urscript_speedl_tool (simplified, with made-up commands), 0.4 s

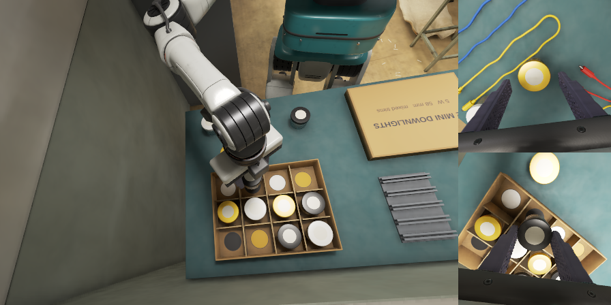R -19 497 139, 0 100 0, 82 0 58, 56. L 886 551 294, 0 100 0, -43 0 -90, 80. Base. Camera 1425, -13 92 37, 99 14 0

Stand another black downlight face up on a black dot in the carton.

right: speedl(in_tool([-0.001, 0.000, 0.020, 0.00, 0.00, 0.00]), a=5)
right: rq_move(161)
left: speedl(in_tool([0.002, 0.001, 0.005, 0.00, 0.00, 0.00]), a=5)
left: rq_move(95)
set_base([0.000, 0.000, 0.000])
